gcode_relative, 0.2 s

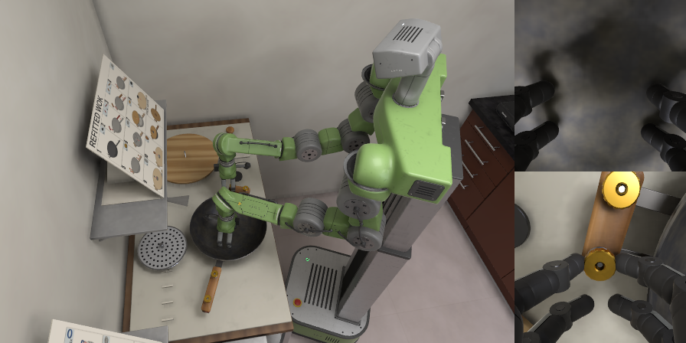R 552 -20 105, 0 0 -100, -38 93 0, 20, tips 19 -18 147, 18 18 147, -18 14 145, -18 -13 145. L 490 166 31, 1 0 -100, 13 -99 0, 71, tips 18 43 147, 18 -44 147, -18 -43 146, -18 43 146. Base. Camera 200 825 1327, 16 -61 -78, -96 -29 2

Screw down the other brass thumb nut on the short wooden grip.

T1 G91 G1 X0.0 Y0.0 Z0.0 A0.0 B0.0 C0.0 S3.5
T1 M100 (thumb) 0.0 7.3 -3.2
T1 M100 (index) 0.0 -10.3 -4.9
T1 M100 (middle) 0.0 -10.0 -4.0
T1 M100 (ring) 0.0 10.6 -4.9
T2 G91 G1 X0.0 Y0.0 Z0.0 A0.0 B0.0 C0.0 S72.5
T2 M100 (middle) 0.0 -0.4 0.9
